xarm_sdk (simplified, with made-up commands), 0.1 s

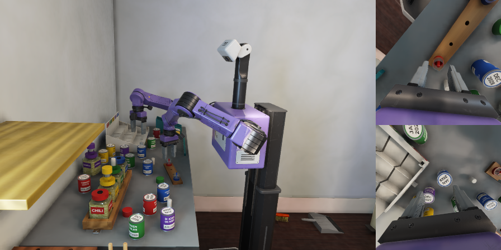R 534 -352 162, -1 0 -100, -75 66 0, 70. L 362 -177 69, 0 0 -100, 85 53 0, 49. Base. Camera 476 1222 627, -15 -95 -26, -99 14 4
right.set_servo_cartesian([533.7, -351.6, 161.6, 179.7, -0.2, -131.5])
right.set_gripper_position(635)
left.set_servo_cartesian([362.0, -177.2, 69.0, -179.8, 0.0, 122.3])
left.set_gripper_position(443)
base.move(0.0, 0.0, 0.0)

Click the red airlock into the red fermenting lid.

right.set_servo_cartesian([534.2, -351.5, 161.5, 179.7, -0.2, -131.5])
left.set_servo_cartesian([362.9, -176.8, 38.8, -179.8, 0.1, 122.3])
